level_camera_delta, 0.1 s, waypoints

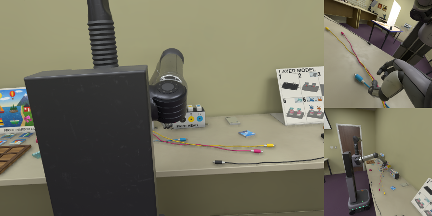R 21 424 1087, 43 90 4, 7 1 -100, 9, tips 15 24 90, 15 55 92, 6 36 62, -9 34 56. Base. Camera 490, -2 29 96, 100 6 0

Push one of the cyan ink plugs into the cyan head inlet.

R505520494499511499501t500500500i500501500m500500500r500500500 B500500500
